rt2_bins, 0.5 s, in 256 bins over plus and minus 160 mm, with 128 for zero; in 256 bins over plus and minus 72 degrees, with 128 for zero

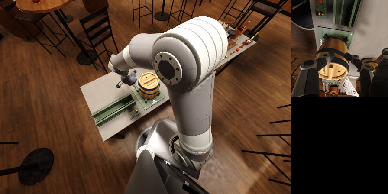R 312 453 265, 24 -10 -97, 38 92 0, 30, tips 0 -28 176, 30 124 157, 0 25 178, -30 125 157. Base. Camera -7 185 917, 37 20 -91, 47 -88 0

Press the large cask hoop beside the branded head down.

0 113 63 128 129 128 201 205 128 128 128 128 128 128 128 128 128 128 128 128 128 128 128
